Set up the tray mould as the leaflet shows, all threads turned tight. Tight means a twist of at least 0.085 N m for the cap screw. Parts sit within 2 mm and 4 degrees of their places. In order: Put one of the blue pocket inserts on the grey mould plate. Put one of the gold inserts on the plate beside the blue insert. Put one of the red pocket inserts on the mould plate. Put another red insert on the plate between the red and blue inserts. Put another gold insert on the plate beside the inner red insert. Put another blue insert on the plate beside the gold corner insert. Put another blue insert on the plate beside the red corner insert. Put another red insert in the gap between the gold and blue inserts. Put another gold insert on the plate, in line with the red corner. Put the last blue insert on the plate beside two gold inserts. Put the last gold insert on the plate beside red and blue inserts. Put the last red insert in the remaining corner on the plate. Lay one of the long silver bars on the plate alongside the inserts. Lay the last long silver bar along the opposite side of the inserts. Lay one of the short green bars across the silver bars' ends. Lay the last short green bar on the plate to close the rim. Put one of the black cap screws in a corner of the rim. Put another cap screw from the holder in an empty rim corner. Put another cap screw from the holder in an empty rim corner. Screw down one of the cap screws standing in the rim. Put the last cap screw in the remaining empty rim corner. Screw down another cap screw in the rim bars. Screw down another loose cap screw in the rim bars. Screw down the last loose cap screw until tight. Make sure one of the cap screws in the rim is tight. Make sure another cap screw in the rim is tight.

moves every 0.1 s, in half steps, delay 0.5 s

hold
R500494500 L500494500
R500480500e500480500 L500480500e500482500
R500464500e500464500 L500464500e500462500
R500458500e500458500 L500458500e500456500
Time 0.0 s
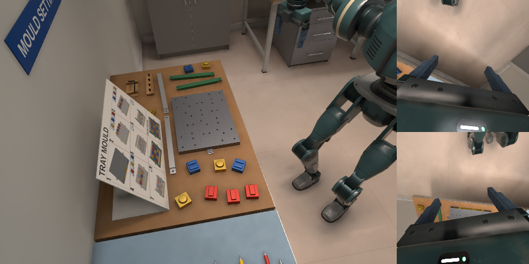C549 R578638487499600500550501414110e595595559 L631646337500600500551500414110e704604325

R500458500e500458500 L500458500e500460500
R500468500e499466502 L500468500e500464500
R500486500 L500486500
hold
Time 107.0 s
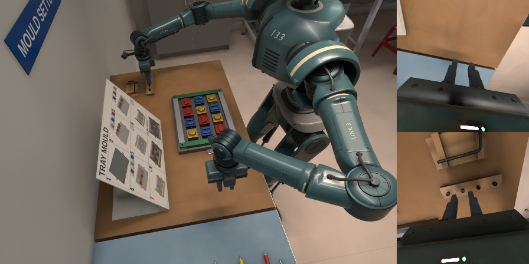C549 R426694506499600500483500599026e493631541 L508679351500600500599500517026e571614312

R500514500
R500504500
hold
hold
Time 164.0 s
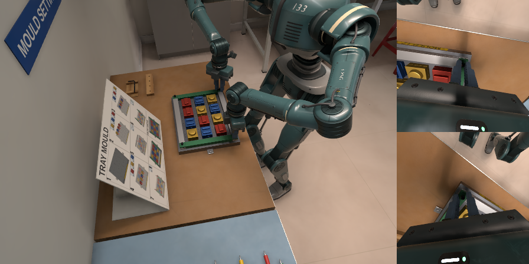C549 R512695486500600499593500464018e485616553 L521695417500600500487500401009e575622368

R499500502500550500483 L502500501501452498510
R500502500501598498500 L502500501501402498509
R500502500500614500500 L500500500500384500500
R500502500500616500500e502516507 L498500499498386499500e503506500
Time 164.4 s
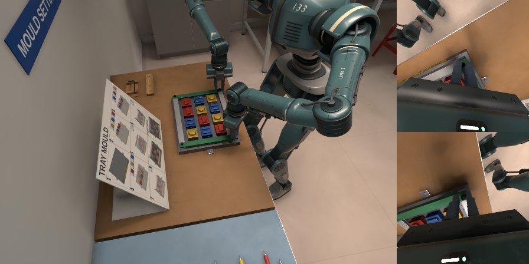C549 R512695486500600499600500505018e485614552 L521695417500600500449500414009e575621368

R499502502500618500500 L498500499498384499500
R497500500500614500500 L500500500500386500500
R497500500500616500500 L500500500500384500500
R497502500502616501500 L500500500500386500500
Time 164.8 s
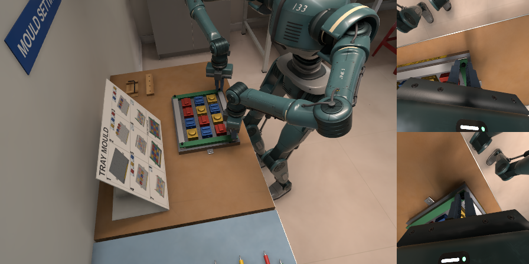C549 R512695486501600499591499459009e485618553 L522695417500600500494500400018e576623368

R497502500502618501500 L500500500500384500500
R499502502500614500500e505516507 L500500500501386498500e503508500
R498502503500614500500 L498500499501386498500
R498500503500618500500 L498500499500384500500
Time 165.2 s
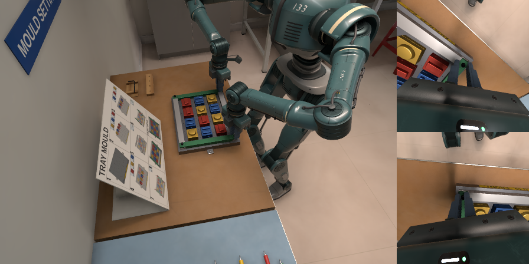C549 R512695486501600499526499403009e486622555 L522695417500600500573500431018e577625368

R498500503503616500500 L500500500498386499500
R498502503503616500500 L500500503498386499500
R499500504502614501500 L500500503500386500500
R499500504502616501500 L500500500500384500500e504508501
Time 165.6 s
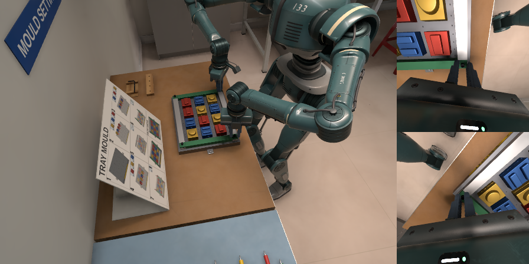C549 R512695486500600499441499419009e487626556 L521695417500600501599500513018e578628368

R500500503503614500500 L500500500500386500500
R500502503503616500500e506518502 L499500502500384500500
R500500503500616500500 L500500500501386498500
R500500503500616500500 L500500500500386497500
